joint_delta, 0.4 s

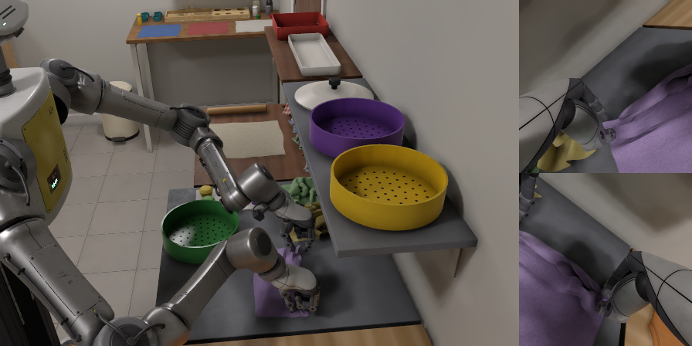R joints 39 45 -58 104 22 -70 69, 667 -205 17, 0 0 -100, 100 -4 0, 4, tips 16 36 134, 17 64 135, 7 47 79, -11 43 71. L joints 56 26 -73 89 25 -69 76, 697 6 17, 0 0 -100, -99 11 0, 7, tips 16 -35 133, 17 -68 135, 7 -47 77, -11 -43 71. Torso joints 735. Base. Camera 524 -1027 919, 6 84 -54, 100 -9 -3

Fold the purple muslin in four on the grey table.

R496501500506499497502516t499490500i499512501m500500501r500500501 L495502499508495495503517t498516501i500495500m500500503r500500501 B500500500
